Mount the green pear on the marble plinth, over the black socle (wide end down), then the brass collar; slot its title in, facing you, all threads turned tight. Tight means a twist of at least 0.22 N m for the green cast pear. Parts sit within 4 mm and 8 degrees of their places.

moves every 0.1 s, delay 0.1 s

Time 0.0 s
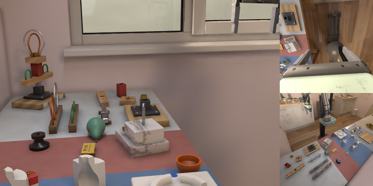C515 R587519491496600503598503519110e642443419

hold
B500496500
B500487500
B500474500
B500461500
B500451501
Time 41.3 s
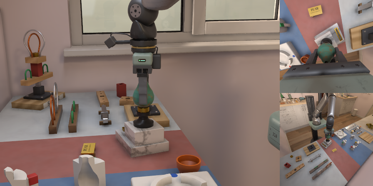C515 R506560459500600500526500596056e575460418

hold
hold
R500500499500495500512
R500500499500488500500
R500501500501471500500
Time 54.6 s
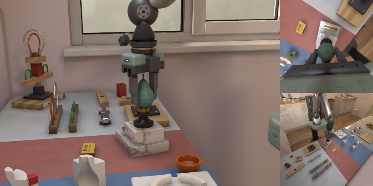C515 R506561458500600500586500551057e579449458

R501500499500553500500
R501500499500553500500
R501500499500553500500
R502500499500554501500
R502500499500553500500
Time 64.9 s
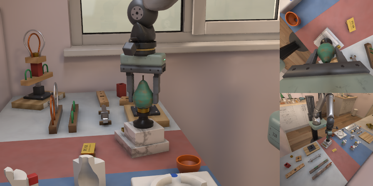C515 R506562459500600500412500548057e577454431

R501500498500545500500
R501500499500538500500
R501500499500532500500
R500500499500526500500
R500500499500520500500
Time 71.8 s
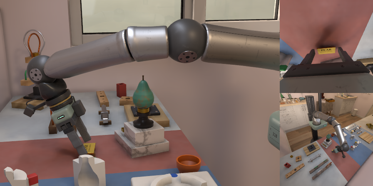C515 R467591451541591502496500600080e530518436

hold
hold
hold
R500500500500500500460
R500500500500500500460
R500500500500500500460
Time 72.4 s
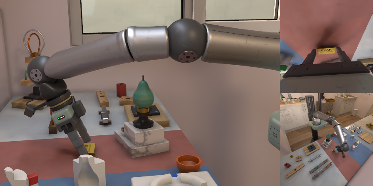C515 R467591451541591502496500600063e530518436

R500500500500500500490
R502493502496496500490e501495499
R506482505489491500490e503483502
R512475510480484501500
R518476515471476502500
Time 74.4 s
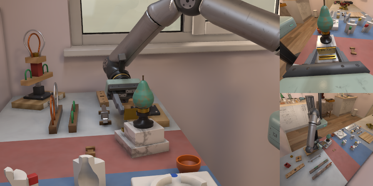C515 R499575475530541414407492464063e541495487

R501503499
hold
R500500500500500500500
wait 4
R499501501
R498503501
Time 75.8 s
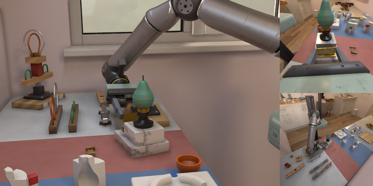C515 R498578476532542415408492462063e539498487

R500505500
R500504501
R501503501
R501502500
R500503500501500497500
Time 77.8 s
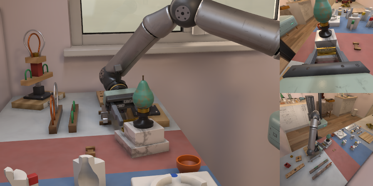C515 R498582476535541416408500462084e537502487

hold
hold
hold
R500499500
R497491506
R494481514e504498511
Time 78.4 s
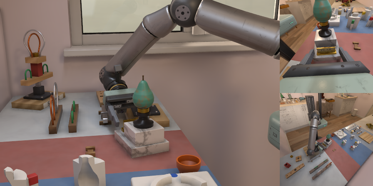C515 R497581477535542416408500462084e538502487

R492471521e509495518
R490466525e511497524
R491468524e510500523
R492473521e509503520
R493476517e507504517
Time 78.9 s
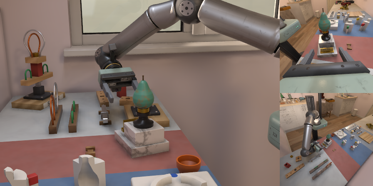C515 R492564489535542416408500462084e543501498

R494479515e509506522
R495484512e511509526
R496488510499500500500e511511523
R497491506e508510518
R498495504e506507511
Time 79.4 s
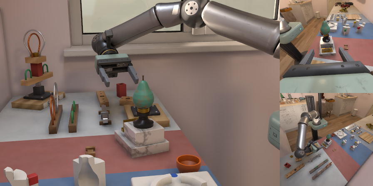C515 R490556495535542416408500461084e548505509

R499497502e503503505
Re501501502
hold
hold
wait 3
R501500500
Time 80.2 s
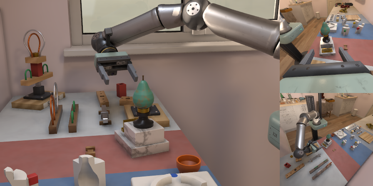C515 R489555496535542416408500462084e549506511

hold
hold
hold
hold
hold
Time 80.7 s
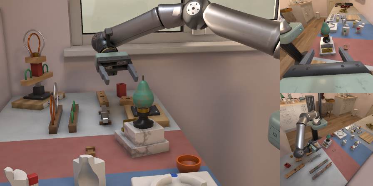C515 R490555496535542416408500462084e549506511

hold
hold
hold
hold
hold
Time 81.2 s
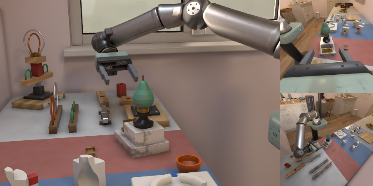C515 R490555496535542416408500461084e549506511

done
